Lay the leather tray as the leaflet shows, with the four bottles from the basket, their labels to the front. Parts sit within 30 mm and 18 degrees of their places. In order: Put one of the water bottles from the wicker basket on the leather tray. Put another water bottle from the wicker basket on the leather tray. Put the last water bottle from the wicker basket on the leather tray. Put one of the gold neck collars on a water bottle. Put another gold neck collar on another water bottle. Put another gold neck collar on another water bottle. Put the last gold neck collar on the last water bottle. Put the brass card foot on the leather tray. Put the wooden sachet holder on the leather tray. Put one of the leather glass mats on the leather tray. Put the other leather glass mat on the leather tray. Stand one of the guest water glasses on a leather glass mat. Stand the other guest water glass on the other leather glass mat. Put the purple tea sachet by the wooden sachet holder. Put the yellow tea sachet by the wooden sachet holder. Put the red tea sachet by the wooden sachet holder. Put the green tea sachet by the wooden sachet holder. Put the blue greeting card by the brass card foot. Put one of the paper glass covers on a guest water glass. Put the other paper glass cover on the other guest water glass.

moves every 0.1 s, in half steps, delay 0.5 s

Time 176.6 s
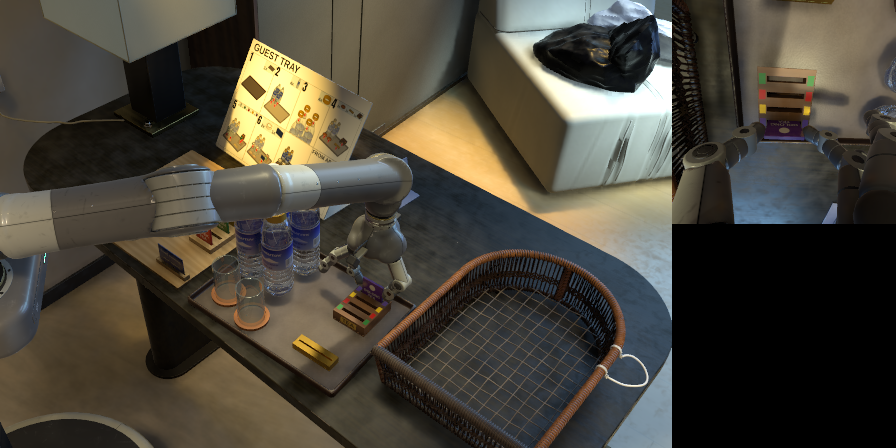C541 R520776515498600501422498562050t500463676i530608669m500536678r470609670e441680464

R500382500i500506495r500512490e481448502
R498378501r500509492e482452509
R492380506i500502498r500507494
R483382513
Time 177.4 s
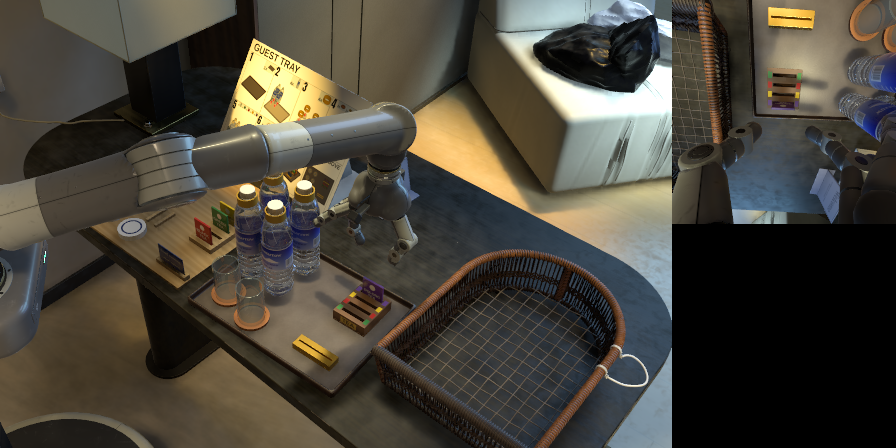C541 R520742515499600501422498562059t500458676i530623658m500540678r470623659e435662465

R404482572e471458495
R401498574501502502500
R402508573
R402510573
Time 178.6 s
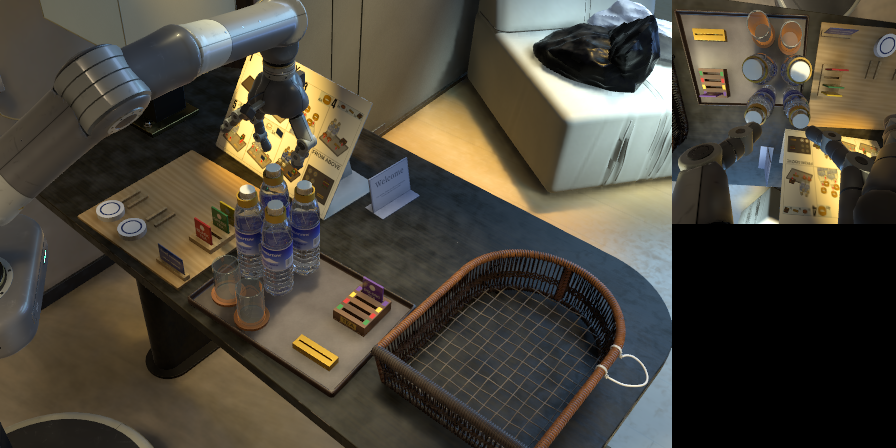C541 R467718554500600501424499565059t500458676i530624657m500540678r470625657e417634470

R459606529e532544528
R478610517e535550523
R492602506e531548517
R497586502e524542512
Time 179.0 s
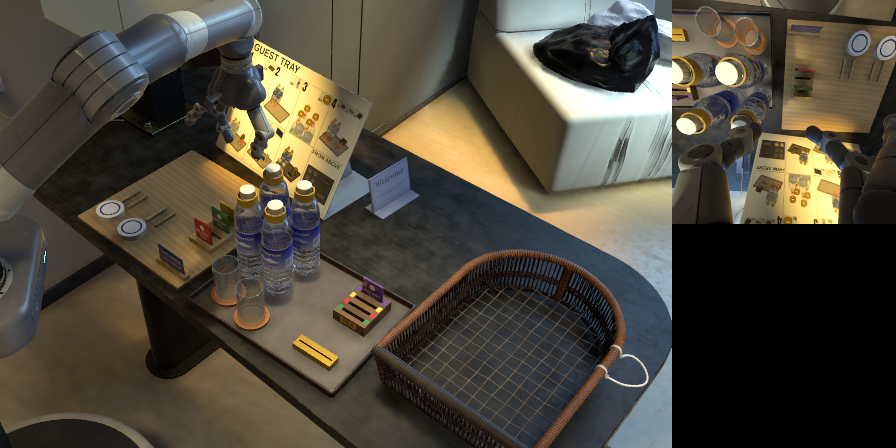C541 R447727569499600501424499565059t500458676i530624657m500540678r470625657e417635479

R502564499
R502544499
R500522497
hold
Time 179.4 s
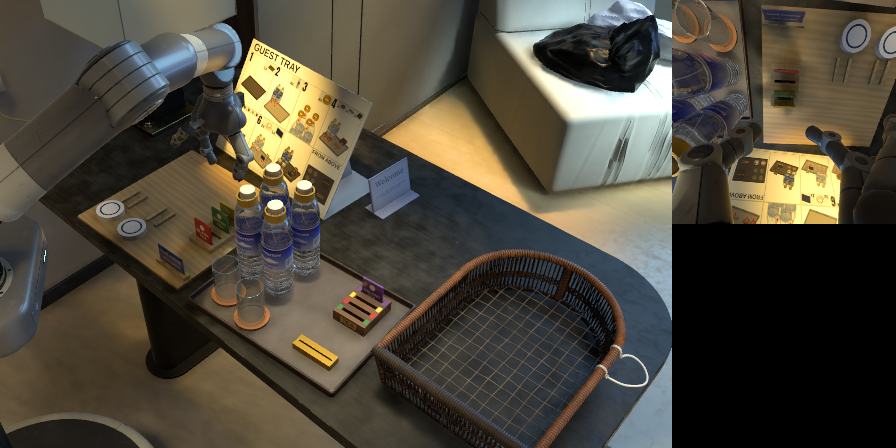C541 R439751575499600501424498565059t500458676i530624657m500540678r470625657e424645485

hold
hold
R500518503
R500534503
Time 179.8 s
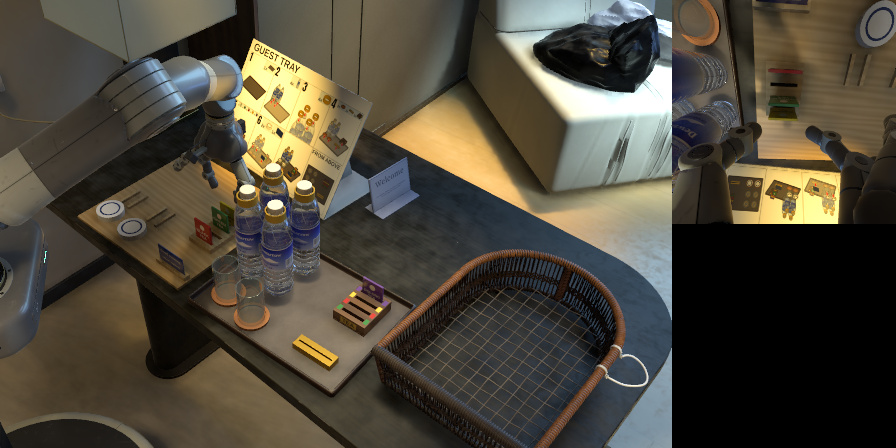C541 R439764575498600501424498565059t500458676i530624657m500540678r470625657e426651487

R501544502
R500544500
R500538500
R500528500
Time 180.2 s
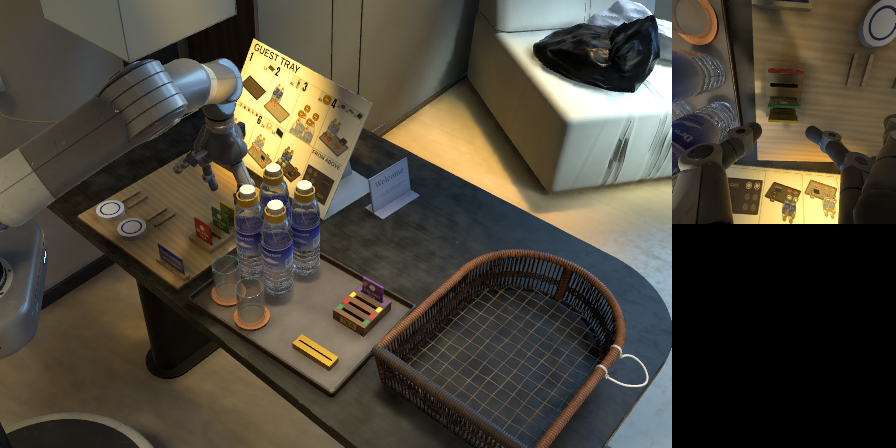C541 R439764575499600501424498565059t500458676i530624657m500540678r470625657e426650487

hold
R499502498
hold
R500500500
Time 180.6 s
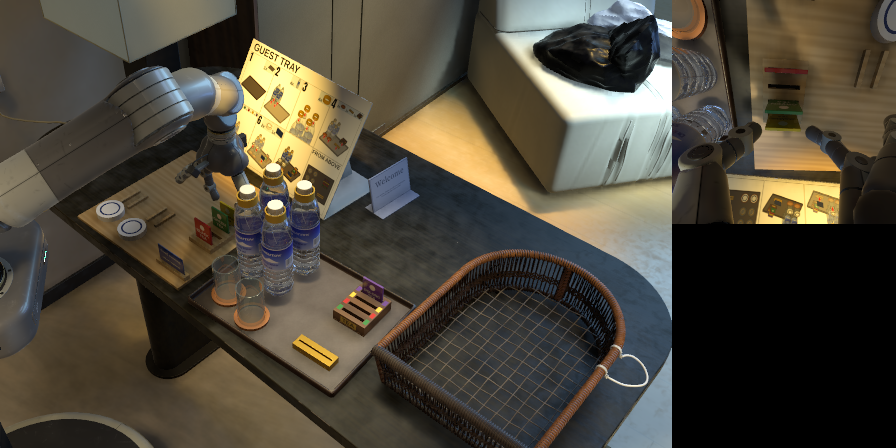C541 R439773576498600501424498565059t500458676i530624657m500540678r470625657e429656490

Rt500505500m500496500
Rm500495500
Rt500506500m500495500
Rt500506500m500495500
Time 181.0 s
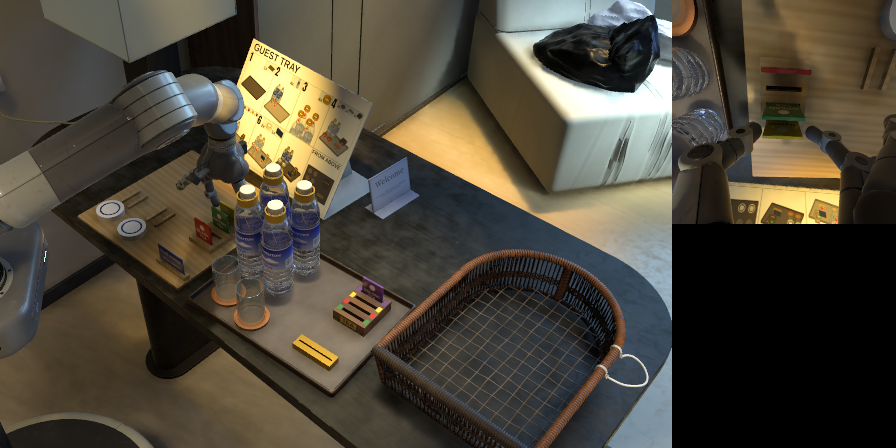C541 R439776576499600501424498565059t500458676i530624657m500540678r470625657e429657490

Rt500506500m500495500
Rt500502500m500498500
Rt500504499i500497503m500494499r500497502
Ri500495505r500495505
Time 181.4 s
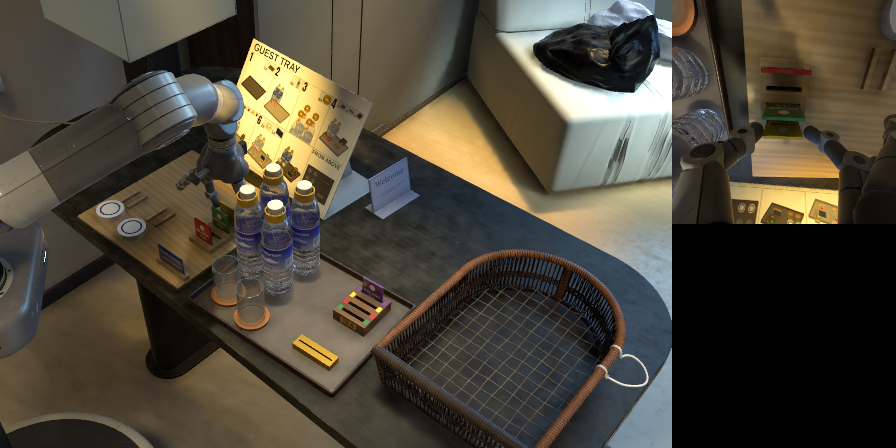C541 R439776576499600501424498565051t500462676i530624657m500536678r470625657e429657490

R500496500t500505498i500493506m500493498r500494505
R500478500i500492506r500492506e500492493
R500452500t500504499i500494505r500492506e493480488
R500424500i500493505r500493505e483462485
R500402500i500494504r500493504e475450481
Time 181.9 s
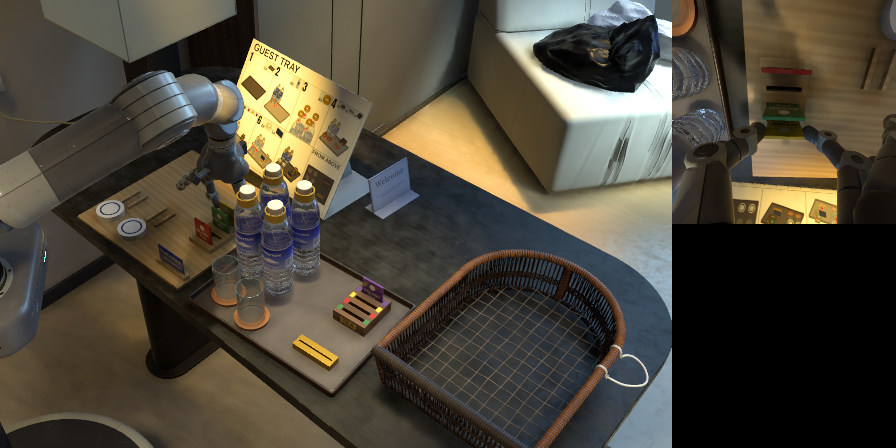C541 R439776576499600501424498565047t500464676i530623659m500535678r470622659e429657490

R502388499i500498501r500495503e471446479
R500382497i500498501e468446482
R505382494i500497502r500499501e467448480
R507384487e467452477
